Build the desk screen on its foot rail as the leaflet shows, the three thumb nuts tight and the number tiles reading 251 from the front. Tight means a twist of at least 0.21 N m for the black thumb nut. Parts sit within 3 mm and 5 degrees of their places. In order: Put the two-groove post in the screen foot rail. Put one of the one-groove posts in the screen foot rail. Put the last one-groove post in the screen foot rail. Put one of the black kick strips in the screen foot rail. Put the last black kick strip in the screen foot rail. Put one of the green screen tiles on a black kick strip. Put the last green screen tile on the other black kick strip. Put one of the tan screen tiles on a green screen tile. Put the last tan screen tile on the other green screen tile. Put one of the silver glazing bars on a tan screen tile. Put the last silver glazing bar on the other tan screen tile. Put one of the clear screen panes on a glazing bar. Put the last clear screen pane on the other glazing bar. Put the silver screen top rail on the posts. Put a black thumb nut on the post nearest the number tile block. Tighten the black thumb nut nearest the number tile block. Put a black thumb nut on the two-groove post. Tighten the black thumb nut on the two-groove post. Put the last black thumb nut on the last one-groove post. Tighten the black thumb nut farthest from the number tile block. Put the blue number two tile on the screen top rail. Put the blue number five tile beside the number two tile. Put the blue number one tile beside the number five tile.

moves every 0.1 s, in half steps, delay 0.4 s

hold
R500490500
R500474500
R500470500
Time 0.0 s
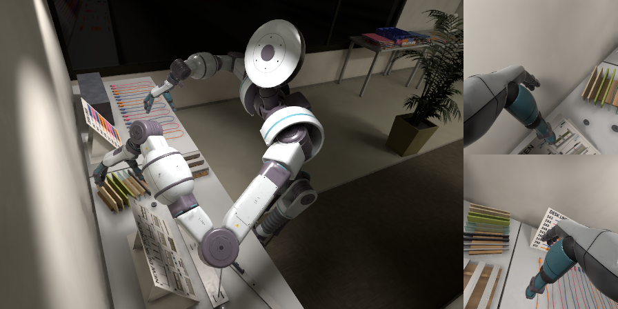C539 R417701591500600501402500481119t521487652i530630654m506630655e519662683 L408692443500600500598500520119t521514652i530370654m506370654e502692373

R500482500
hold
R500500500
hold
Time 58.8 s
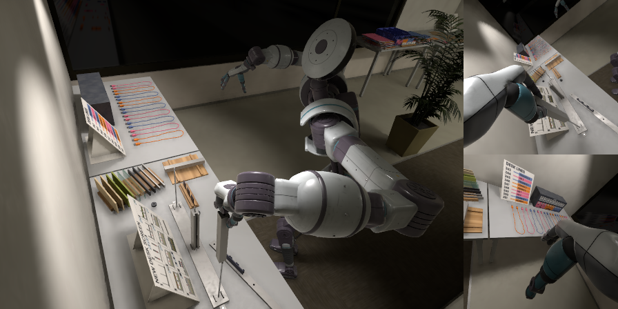C539 R519696663500600500402500521119t521486652i530630654m506630655e648658707 L507659375495600499545501411009t522459653i523417654m509444579e624630368

L501502498
L501500498
L500508500
L500514500
L500514500
L501514498
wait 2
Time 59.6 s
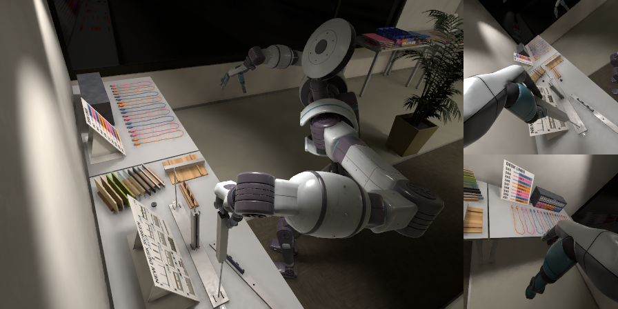C539 R519696663500600500402500521119t521486652i530630654m506630655e648658707 L508659375495600499545502411009t522459653i523417654m509444579e624629368

hold
L497508497
L497504497
hold
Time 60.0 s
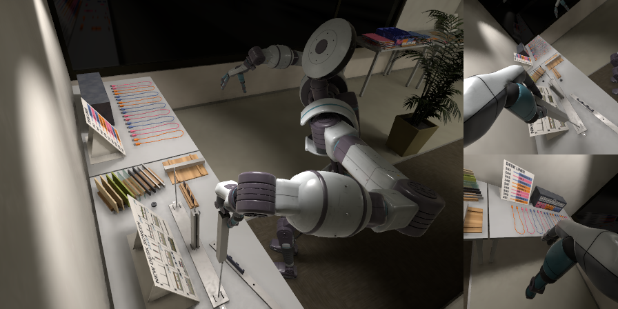C539 R519696663500600500402500521119t521486652i530630654m506630655e648658707 L508659375494600499545502411008t522459653i523417654m509444579e624629368

hold
hold
hold
hold
hold
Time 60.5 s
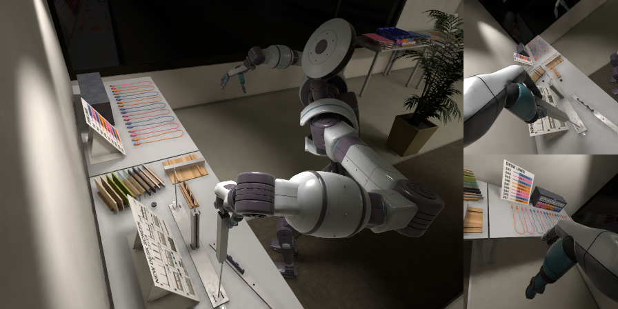C539 R519696663500600500402500521119t521486652i530630654m506630655e648658707 L508659375495600499545501411009t522459653i523417654m509444579e624629368

L501502498
hold
L500508500
L500516500
hold
hold
L499512497
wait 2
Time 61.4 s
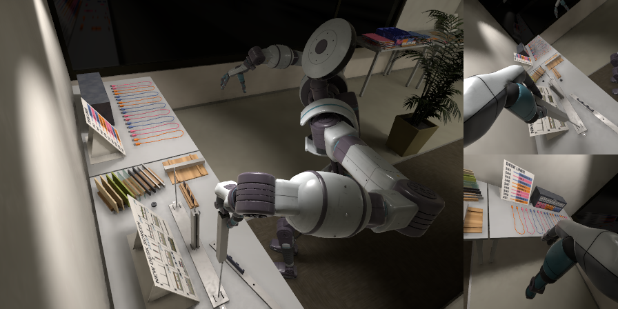C539 R519696663500600500402500521119t521486652i530630654m506630655e648658707 L508659375495600499545501411008t522459653i523417654m509444579e624629368

L499506497
L499502497
hold
hold
hold
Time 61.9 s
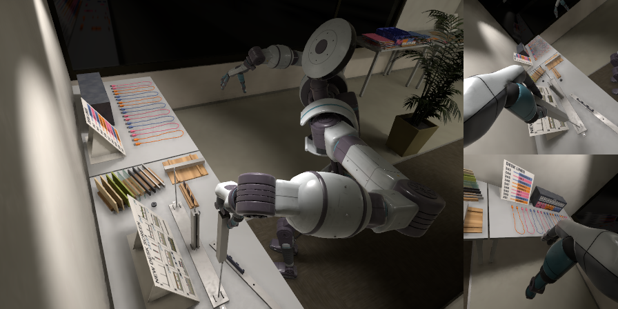C539 R519696663500600500402500521119t521486652i530630654m506630655e648658707 L508659375495600499545501411009t522459653i523417654m509444579e624629368

hold
hold
hold
L501500498
L502500501
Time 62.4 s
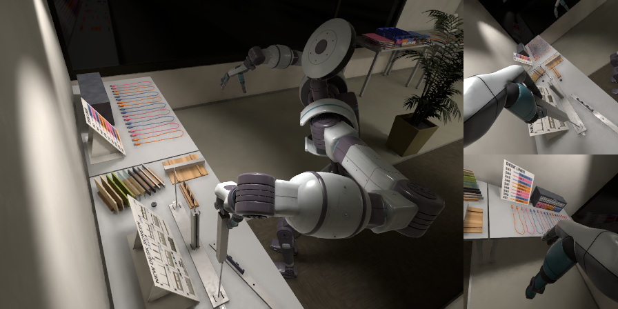C539 R519696663500600500402500521119t521486652i530630654m506630655e648658707 L508659375495600499545501411009t522459653i523417654m509444579e624629368

L502506501
L502512501
L500514500
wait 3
L497508495
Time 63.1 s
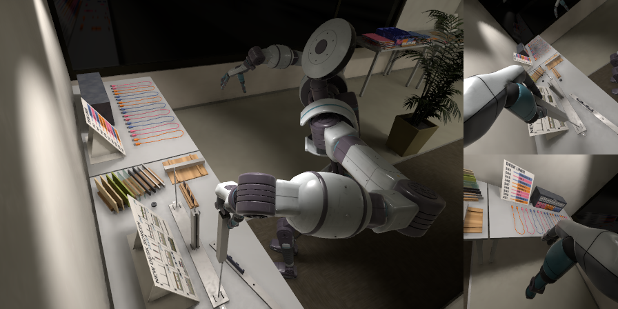C539 R519696663500600500402500521119t521486652i530630654m506630655e648658707 L509659375495600499545502411009t522459653i523417654m509444579e625629368

L497504495
hold
L499504497
hold
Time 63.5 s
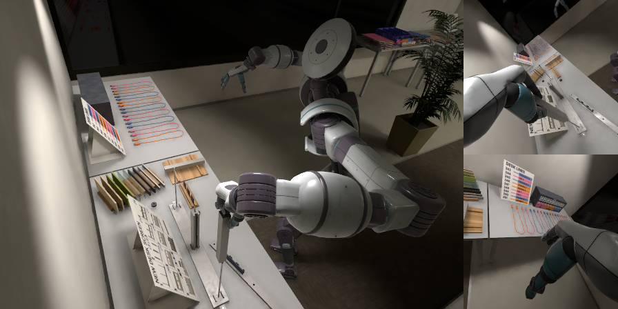C539 R519696663500600500402500521119t521486652i530630654m506630655e648658707 L508659375494600499545502411008t522459653i523417654m509444579e625629368

hold
hold
L500500500
hold
L500506500t503483495i502515497
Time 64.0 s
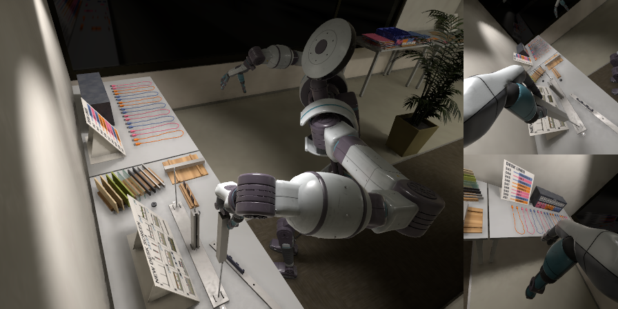C539 R519696663500600500402500521119t521486652i530630654m506630655e648658707 L508659375495600499545501411009t522459653i523417654m509444579e624629368

L500514500
hold
hold
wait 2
L499508497
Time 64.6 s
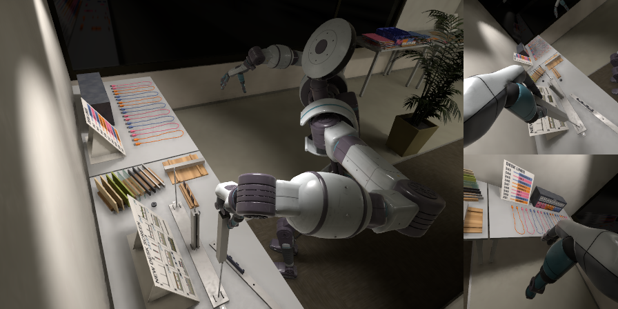C539 R519696663500600500402500521119t521486652i530630654m506630655e648658707 L508659375494600499545502411008t522458653i523416654m509444579e625629368

L499504496
hold
L499504497
hold
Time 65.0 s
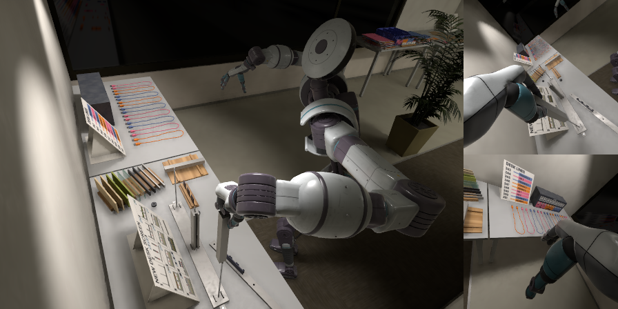C539 R519696663500600500402500521119t521486652i530630654m506630655e648658707 L508659375495600499545502411008t522458653i523416654m509444579e625629368

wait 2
L500502500
hold
L500508500
L500514500
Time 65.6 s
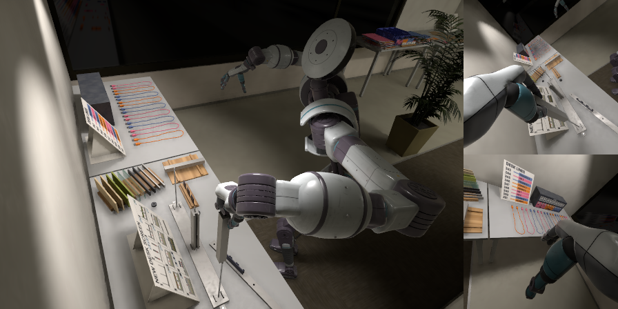C539 R518696663500600500402500521119t521486652i530630654m506630655e648658707 L508659375495600499545501411008t523459653i523416654m509444579e625629368

L500516500
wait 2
Lt502485495i502517495
hold
L497510495
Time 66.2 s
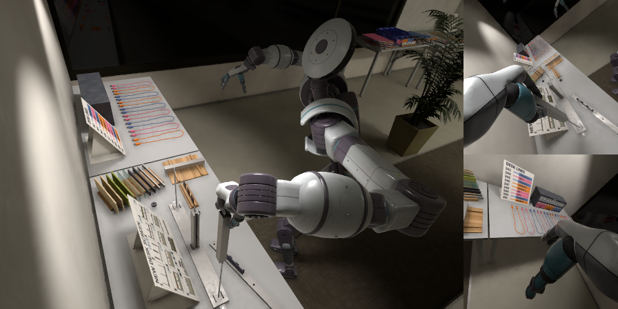C539 R519696663500600500402500521119t521486652i530630654m506630655e648658707 L509659375494600499545502411008t522458653i523416654m509444579e625629368

L497506495
L497504495
hold
hold
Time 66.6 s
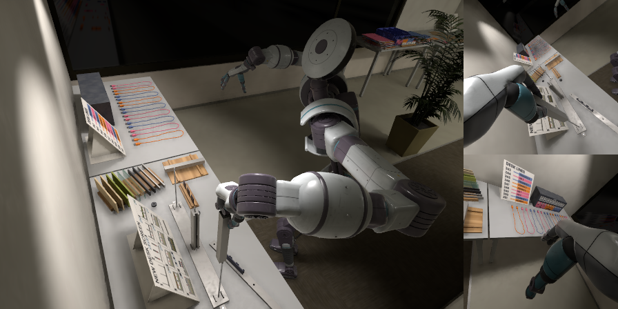C539 R519696663500600500402500521119t521486652i530630654m506630655e648658707 L509659375495600499545502411008t522459652i523416654m509444579e625629368

L500504500
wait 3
L500502500
L500500500
L500508500
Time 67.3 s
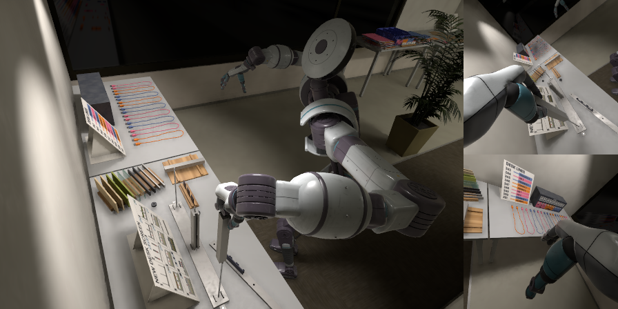C539 R518696663500600500402500521119t521486652i530630654m506630655e648658707 L508659374495600499545501411009t523459652i523416654m509444579e625630368

L500514500
L500516500
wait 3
L497508495
L497504495
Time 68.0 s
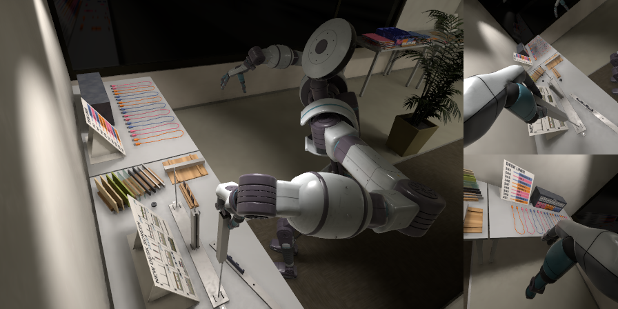C539 R519696663500600500402500521119t521486652i530630654m506630655e648658707 L509660375494600499545502411008t523459652i523416654m509444579e625630368

hold
hold
hold
hold
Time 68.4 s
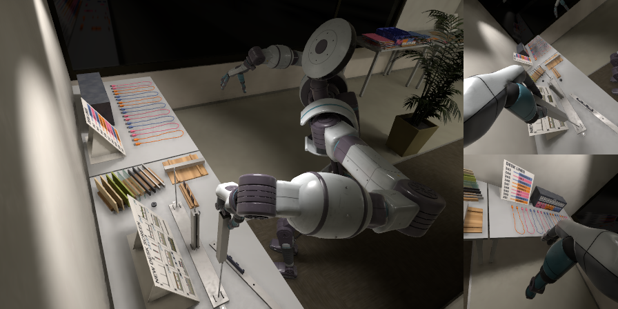C539 R519696663500600500402500521119t521486652i530630654m506630655e648659707 L508660374495600499545501411008t523459652i523417654m509444579e625630368

hold
L501502498
hold
L500508500
L500516500
L500516500
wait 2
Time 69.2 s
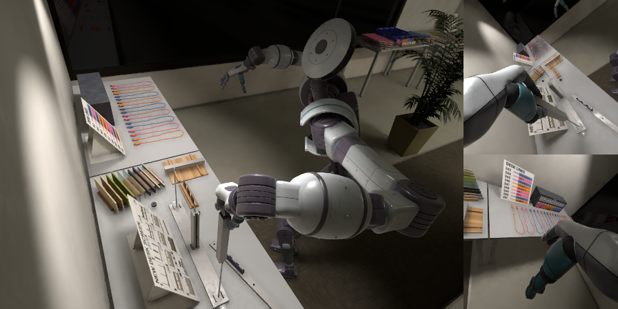C539 R518696663500600500402500521119t521486652i530630654m506630655e648658707 L508659374495600499545501411009t523459653i523417654m509444579e625630368

hold
L501506496
L503498497
L503498499
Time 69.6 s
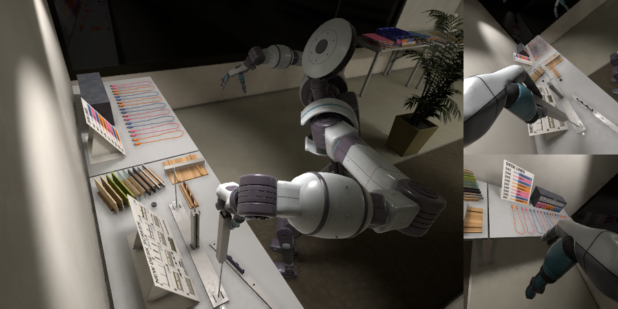C539 R519696663500600500402500521119t521486652i530630654m506630655e648658707 L509660375494600499545502411008t523459652i523417654m509444579e625630368

L500498500
hold
Lt500484495i502516496
hold
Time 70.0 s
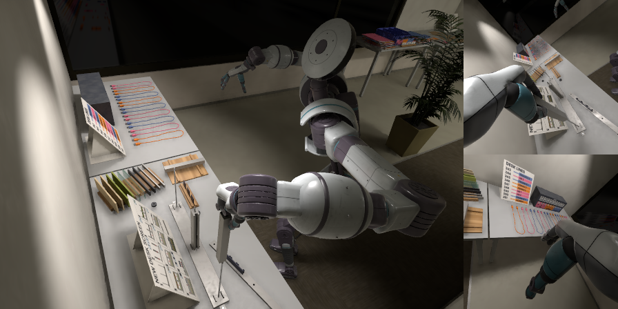C539 R518696663500600500402500521119t521486652i530630654m506630655e648659707 L509659374495600499545501411009t523459653i523417654m509444579e625629369

hold
hold
L496496501
L493494502
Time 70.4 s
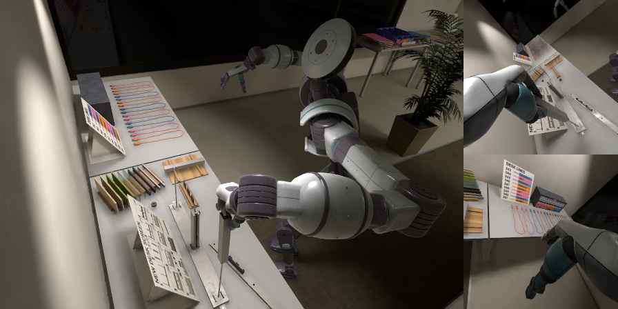C539 R518696663500600501402500521119t521486652i530630654m506630655e648658707 L509659374495600499545501411009t522459653i523416654m509444579e625629369

L493494502
hold
hold
hold
